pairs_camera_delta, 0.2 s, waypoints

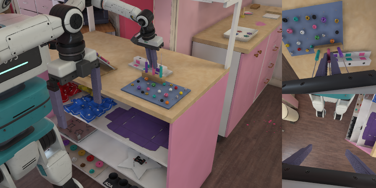R -169 47 749, 1 85 52, 55 -44 71, 128. L 62 -144 1328, 17 71 68, -79 -31 53, 11. Base. Camera 665, -1 -85 -52

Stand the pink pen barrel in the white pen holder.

R: position x=+0 y=-1 z=+0 | L: position x=-1 y=-33 z=-9 rotation rx=-0.1 ry=+0.5 rz=+0.3 grip=-4 | base forward=+0 left=+0 turn_left=+0.0
